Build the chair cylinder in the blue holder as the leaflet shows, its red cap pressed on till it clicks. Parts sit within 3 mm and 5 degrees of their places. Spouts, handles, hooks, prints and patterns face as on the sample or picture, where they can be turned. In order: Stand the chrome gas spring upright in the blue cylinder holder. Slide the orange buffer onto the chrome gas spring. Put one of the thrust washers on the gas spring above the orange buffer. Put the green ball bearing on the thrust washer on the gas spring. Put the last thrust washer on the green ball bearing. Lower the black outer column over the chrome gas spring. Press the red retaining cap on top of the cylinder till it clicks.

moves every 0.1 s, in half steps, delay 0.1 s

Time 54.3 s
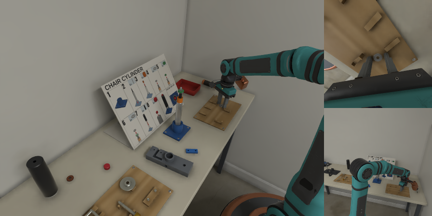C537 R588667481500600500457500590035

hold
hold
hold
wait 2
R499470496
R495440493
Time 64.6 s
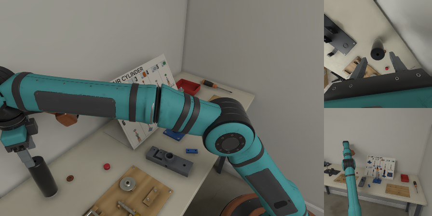C537 R407622348500600500457500590064

R506594500
R504592500
R504578499
R502554499
R502534499
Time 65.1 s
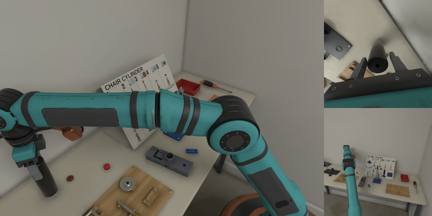C537 R407637349500600500457500590064

R502518499
R503510501
hold
hold
hold
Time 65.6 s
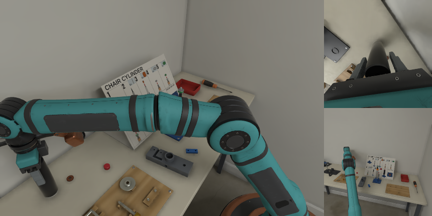C537 R407643349500600500457500590064

R504496499500500500460
R504496499500500500460
R504496499500500500460
R502496499500500500490
R502496499500500500490
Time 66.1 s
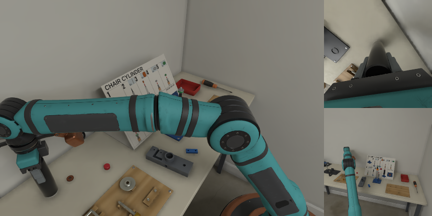C537 R407644348500600500457500590048

R502496499500500500490
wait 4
R504468500
R508438504
R522402513
R539378526
R565382544
R586394560
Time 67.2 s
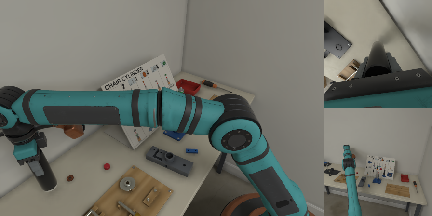C537 R409633350501600500457500590048

R604414572
R613426580
R618434582
R621436583
R621438583
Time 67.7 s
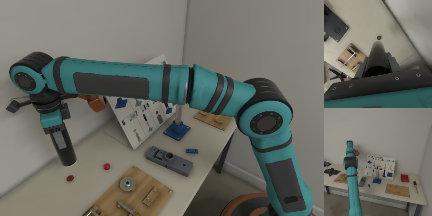C537 R427617363500600500457500590048

R621438583
R621438583
R621438583
R621438583
R620438581
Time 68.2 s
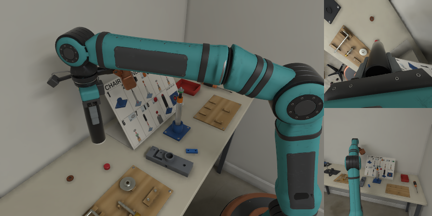C537 R450606379500600500457500590048

R618438582
R619438584
R621438583
R621438583
R621438583
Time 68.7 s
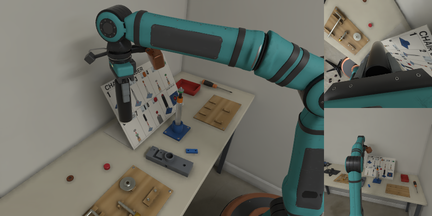C537 R472595394500600500457500590048

R621438583
R619438584
R619438584
R619438584
R619438584
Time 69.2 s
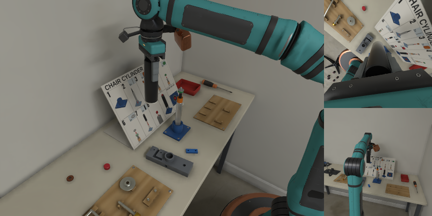C537 R495584410500600500457500590048

R620440581
R615446579
R597474566
R575502551
R546522532
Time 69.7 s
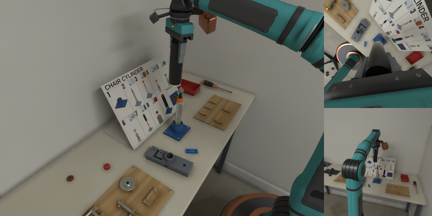C537 R517575425500600500457500590048

R523526517
R509518507
R504510500
hold
hold
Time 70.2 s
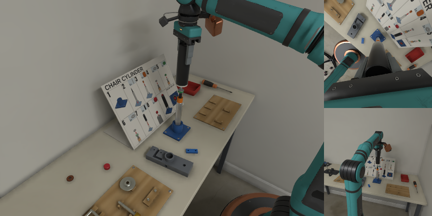C537 R523579429500600500457500590048

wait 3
R501496497
hold
hold
R502506499
R502516499
R502526499
R504532499
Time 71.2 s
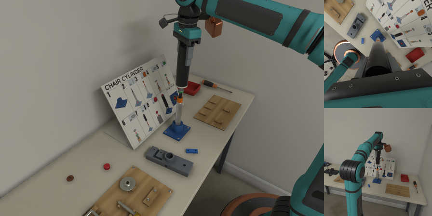C537 R522580429500600500457500590048

R504536499
R502544499
R502560499
R502576499
R502580499
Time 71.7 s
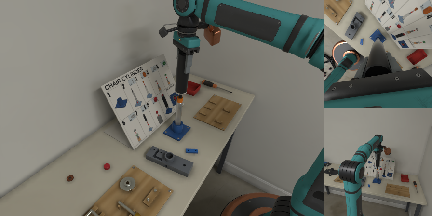C537 R523589429500600500457500590048

R504578499
R504586499
R504602499
R502610499
R502606499
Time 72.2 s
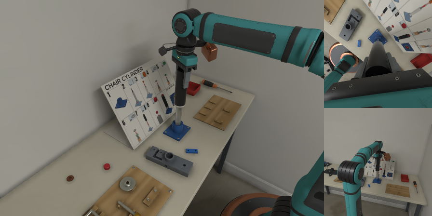C537 R523606429500600500457500590048

R502586499
R501564497
R501544497
R503532497
R502518499
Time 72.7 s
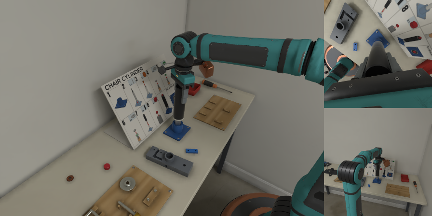C537 R522623429500600500457500590048

hold
R502500499
hold
hold
R502500499501500502516
hold
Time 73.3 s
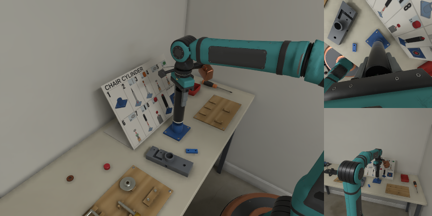C537 R523626429500600500457500590048

hold
R502498499500500500500
R502482499
R502456499
R502420499
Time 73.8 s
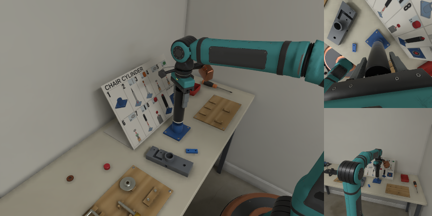C537 R523626429500600500457500590064

R504386499
R493368492
R478366481
R454404464
R430464443
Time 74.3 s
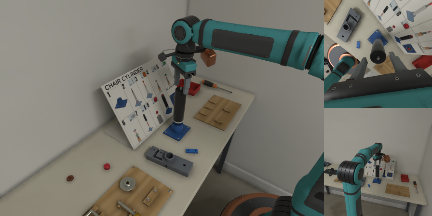C537 R522607428500600500457500590064

R411522428500500500471
R400560422
R400578420
R400584420
R400586420
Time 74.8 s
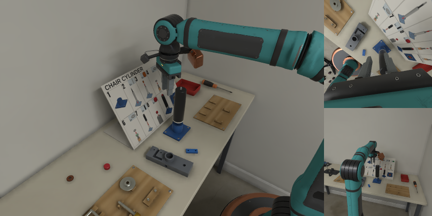C537 R506608417500600501457499590035

R399588418
R400586420
R400586420
R402584419
R400586420
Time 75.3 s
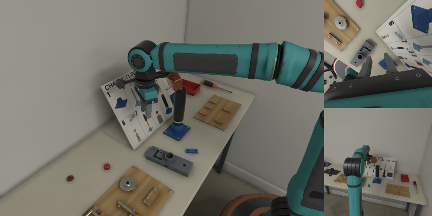C537 R486625402500600501457499590035

R400584422
R400586422498500501500
R400586422
R402584421
R408578425
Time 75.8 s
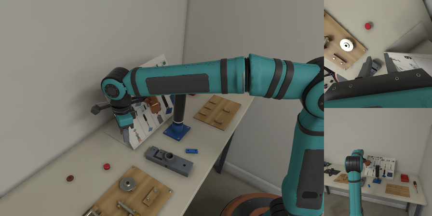C537 R466642387500600500457500590035

R420568434
R439556450
R463542469
R484528485
R495518493
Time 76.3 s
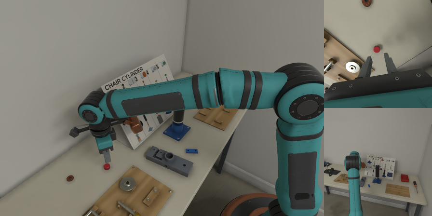C537 R451655375500600500457500590035

hold
hold
hold
hold
R504516500
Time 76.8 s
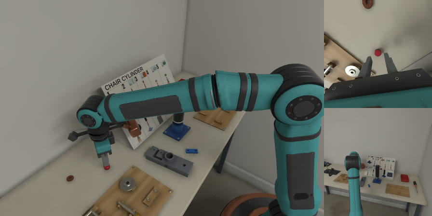C537 R450658375500600500457500590035

R504536500
R504548499
R504548499
R502534499
R504524499
